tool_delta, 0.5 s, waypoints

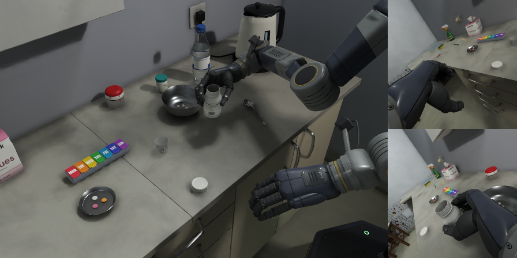R 44 592 832, -23 38 -89, -97 -7 22, 41, tips 16 19 124, 22 74 125, 4 75 125, -12 76 122, -28 88 110. L 151 578 451, -35 93 13, 93 33 14, 65, tips 15 -7 125, 21 -86 126, 3 -87 126, -12 -87 122, -28 -89 109. Camera 1475, -1 64 76, 100 2 0

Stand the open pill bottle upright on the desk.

R471465553494515504485t503544483i499475493m500485495r501494499l500501500 L500500500499500500501t501500500i500500500m500499500r500500500l500500500
